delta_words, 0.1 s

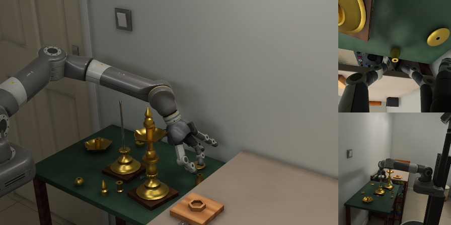R 65 911 1558, 42 88 -20, 45 -1 89, 36, tips 0 -31 175, 30 121 161, 0 28 178, -30 123 158. Base. Camera 1002, -1 41 91, 100 3 0

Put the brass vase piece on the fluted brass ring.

R down 2 tipaway 0 open 1t500501500i500504496m500501500r500502498 B500500500
